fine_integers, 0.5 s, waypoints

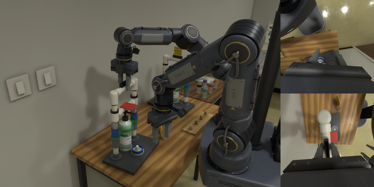R 532 57 347, 0 0 -100, -99 13 0, 24. L 313 200 231, 0 0 -100, 50 87 0, 50. Base. Camera 106 974 791, 32 -84 -43, -93 -36 1
53174,5709,34668,-20742,23586,-12,2396,31342,19987,23082,8054,30351,24,5006,0,0,0

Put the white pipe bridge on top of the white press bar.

53132,5693,34211,-20851,23505,-9,1161,31279,19899,23114,8055,30352,27,5006,4,11,3
